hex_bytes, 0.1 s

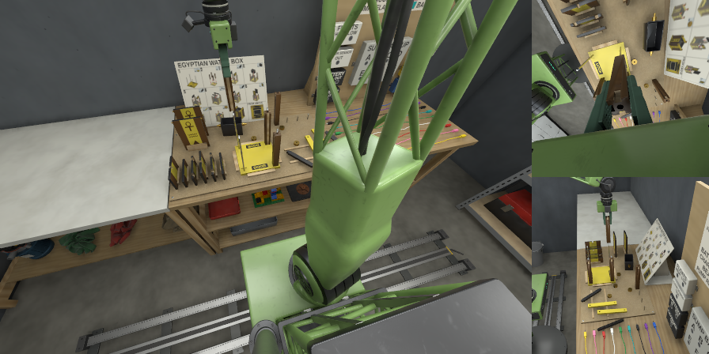R -125 264 599, 0 100 0, -25 0 97, 23. Camera 599, 0 81 59, 100 0 0

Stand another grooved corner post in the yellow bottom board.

802800843800800800E16
